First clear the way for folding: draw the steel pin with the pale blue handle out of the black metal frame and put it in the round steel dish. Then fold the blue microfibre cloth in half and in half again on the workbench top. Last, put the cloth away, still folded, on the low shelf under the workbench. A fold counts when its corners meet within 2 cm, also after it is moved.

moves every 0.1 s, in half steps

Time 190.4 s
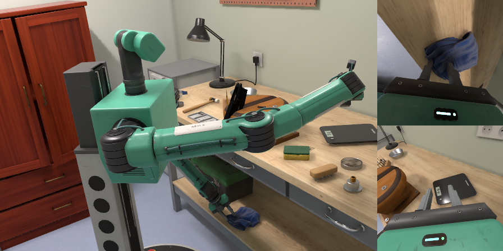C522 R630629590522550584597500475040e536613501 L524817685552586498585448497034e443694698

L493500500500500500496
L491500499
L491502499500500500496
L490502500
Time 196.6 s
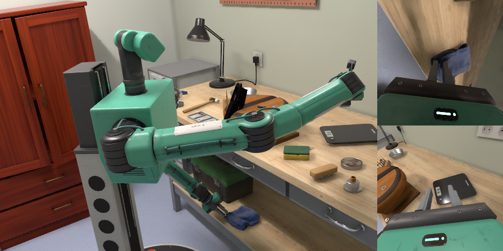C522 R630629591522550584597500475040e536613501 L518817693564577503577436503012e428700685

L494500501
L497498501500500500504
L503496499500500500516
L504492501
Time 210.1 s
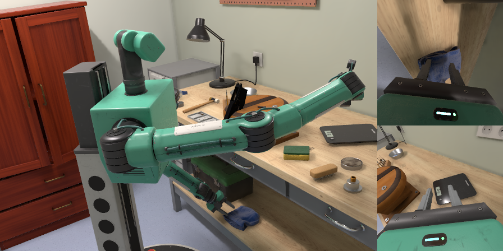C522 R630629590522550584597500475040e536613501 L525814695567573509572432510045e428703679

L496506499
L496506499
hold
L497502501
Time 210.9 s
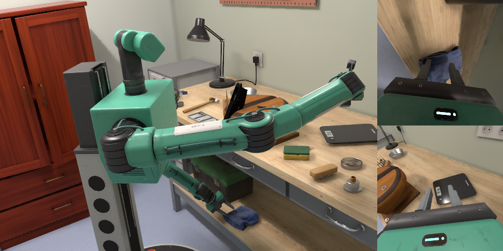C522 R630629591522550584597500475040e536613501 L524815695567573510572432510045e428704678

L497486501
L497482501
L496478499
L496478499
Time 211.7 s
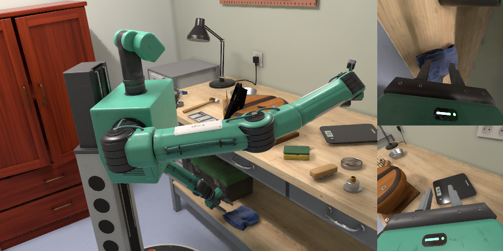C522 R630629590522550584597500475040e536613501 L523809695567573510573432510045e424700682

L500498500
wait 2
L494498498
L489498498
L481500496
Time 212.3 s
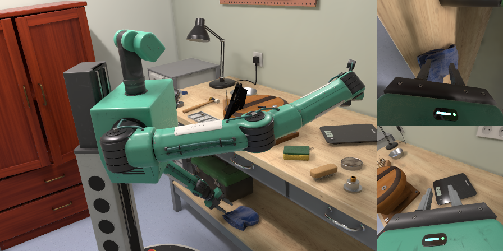C522 R630629591522550584597500475040e536613501 L522809694567573510573432510045e423700681

L472500495
L466500493
L464500492
L464502492
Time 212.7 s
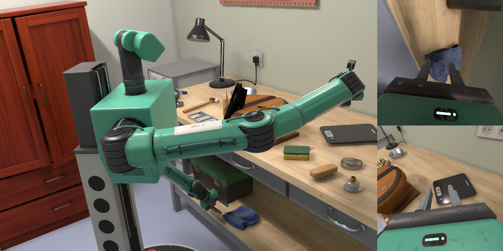C522 R630629590522550584597500475040e536613501 L516810693567573510573432510045e418699678

L470500494
L479500495
L485500497
hold
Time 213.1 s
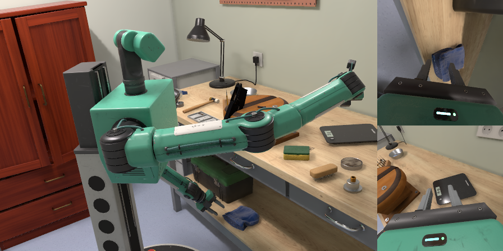C522 R630629590522550584597500475040e536613501 L511810692567573510572432510045e415699676

hold
hold
L494492498501500498503
L489484498499500497511
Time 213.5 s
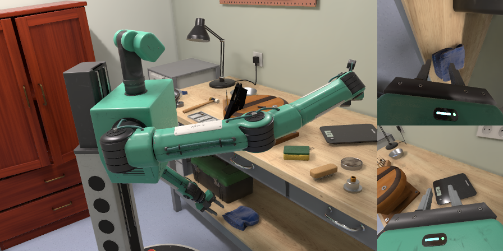C522 R630629591522550584597500475040e536613502 L510810692568573510572432510048e414699675

L481474496501500496500
L475466495502500494512
L464458492502500494500
L464452492500500493508
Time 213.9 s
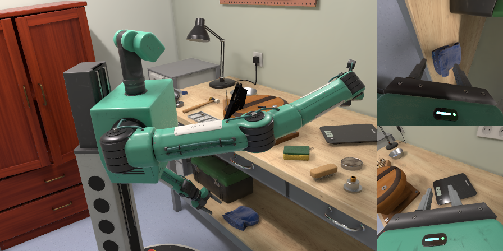C522 R630629591522550584597500475040e536613501 L505803691570571510570429510068e406695673

L466454493500500493500
L470460494502500494504
L479472495502500494500
L486482495
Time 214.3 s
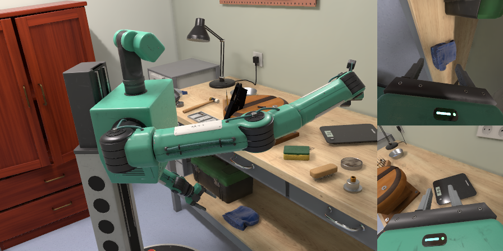C522 R630629590522550584597500475040e536613502 L499795690573567511567426509080e398690669

hold
L497496501
hold
hold
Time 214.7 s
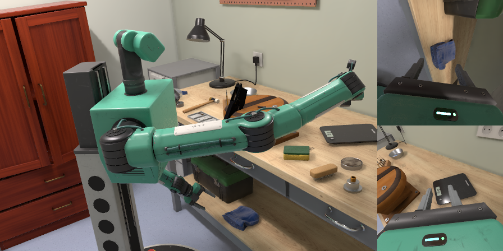C522 R630629591522550584597500475040e536613502 L498794690574567511566426509080e397689668

hold
hold
hold
hold
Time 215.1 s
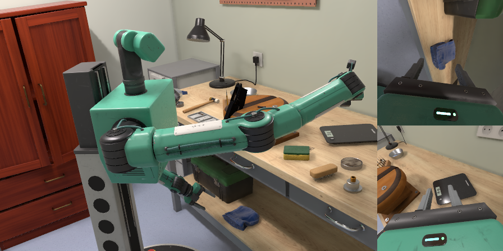C522 R630629591522550584597500475040e536613502 L498794690574567511566426509080e397689668

hold
hold
hold
hold
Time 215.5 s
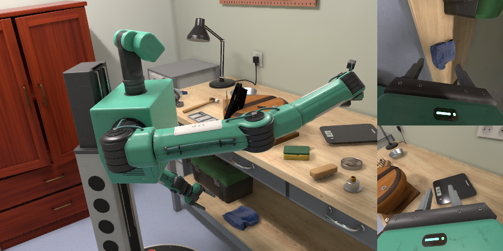C522 R630629591522550584597500475040e536613502 L498794690574567511566426509080e397689668

done
